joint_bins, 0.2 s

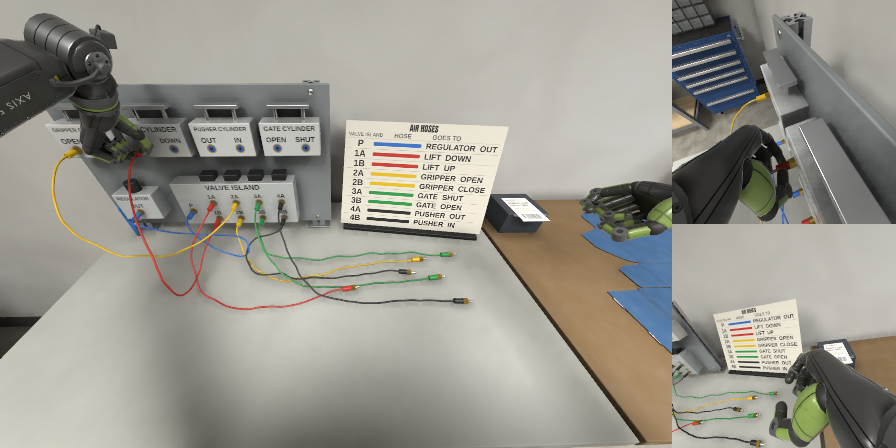R joints 124 102 -103 97 -55 63 -159, 409 -436 1089, 15 77 -62, 98 -18 1, 15, tips 17 25 106, 17 68 107, 6 43 74, -10 40 66, -21 39 59. L joints 117 46 -100 66 -105 95 -64, 607 415 1121, 41 -25 -88, 2 -96 28, 0, tips 16 -38 105, 18 -59 108, 7 -45 63, -10 -42 56, -22 -42 51. Torso joints 367. Base. Camera 102 0 1345, 77 -1 -64, -2 -100 0

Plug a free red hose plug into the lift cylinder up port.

128 129 128 129 128 128 128 41 128 128 128 128 128 128 128 128 128 128 128 128 128 128 128 129 133 128 135 128 129 130 0 128 128 128 128 128 128 128 128 128 128 128 128 128 128 128 128 128 128 128
